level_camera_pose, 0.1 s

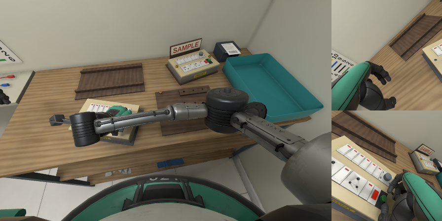R -177 455 228, -1 100 0, 16 0 99, 14, tips 17 26 107, 17 68 108, 6 43 74, -10 41 66, -22 40 58. L -530 335 230, 1 100 1, 3 1 -100, 36, tips 15 -21 125, 24 -73 125, 7 -72 125, -10 -41 66, -22 -39 60. Base. Head -2 53. Camera 528, 0 84 55, 100 0 0
R456614307499600500516500599014t500500500i500500500m500500500r500500500l500500500 L367584307501600501503501400036t500500500i500500500m500500500r500500500l500500500 B500500500 E500500

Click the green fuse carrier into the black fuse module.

R455615303499600500516500599014i500500501 Lt500501500i500499501m499500501
